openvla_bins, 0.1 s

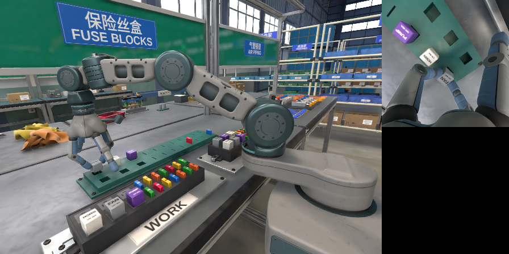R -310 112 595, 5 96 29, -61 26 -75, 25, tips 0 -22 157, 122 0 140, 0 22 157, -122 0 140. Base. Camera 326, -4 -96 -29

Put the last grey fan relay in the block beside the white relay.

129 119 120 128 128 128 16 128 129 128 127 128 129 128 127 128 129 128 129 128 128 128
